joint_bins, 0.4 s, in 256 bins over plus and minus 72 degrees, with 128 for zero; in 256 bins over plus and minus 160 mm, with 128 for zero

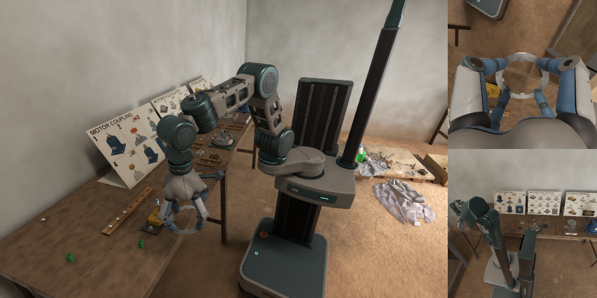R joints 48 -27 21 92 0 67 -6, 549 -269 153, 0 0 -100, 97 -26 0, 85, tips 0 -52 157, 52 0 157, 0 52 158, -52 0 158. Torso joints 567. Base. Camera 898 26 617, -78 -39 -49, -44 90 -1

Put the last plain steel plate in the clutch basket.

128 128 128 128 128 128 128 111 128 128 128 128 128 128 128 128 128 128 128 128 128 40 119 151
